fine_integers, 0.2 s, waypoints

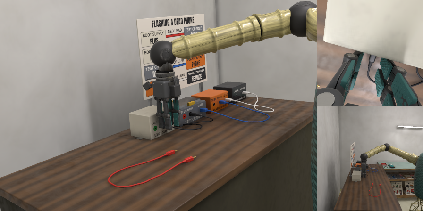R 766 -110 54, -1 -1 -100, 11 -99 1, 32. Base. Camera -106 685 400, 74 -63 -24, -67 -74 -8
76634,-10988,5360,31307,1662,-160,3201,0,0,0

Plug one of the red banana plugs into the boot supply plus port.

76253,-11090,6826,31294,1839,-137,3203,17,1,0
